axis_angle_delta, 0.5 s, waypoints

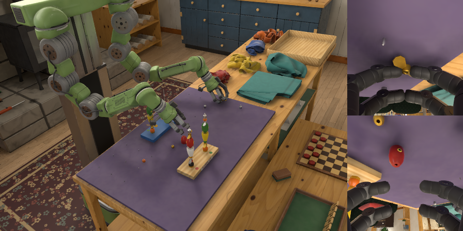R 553 1 898, 39 48 -78, -78 63 0, 37, tips 18 -26 131, 18 26 131, -18 26 131, -18 -26 131. L 554 389 824, 61 17 -78, -26 97 0, 8, tips 18 13 130, 18 -11 130, -18 -7 130, -18 7 130. Base. Camera 1180 -847 1679, -52 64 -57, 81 59 -7

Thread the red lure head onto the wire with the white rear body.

right position: 1.4 0.3 -3.6; rotation: 0.00 -0.02 1.00 8.9; gripper: 3.7; thumb: 0.0 0.0 0.0; index: 0.0 0.0 0.0; middle: 0.0 0.0 0.0; ring: 0.0 0.0 0.0
left position: 0.0 -0.1 -0.1; gripper: 0.0; thumb: 0.0 -0.1 0.0; index: 0.0 0.3 -0.1; middle: 0.0 0.1 -0.1; ring: 0.0 -0.1 -0.1
base: 0.0 0.0 0.0
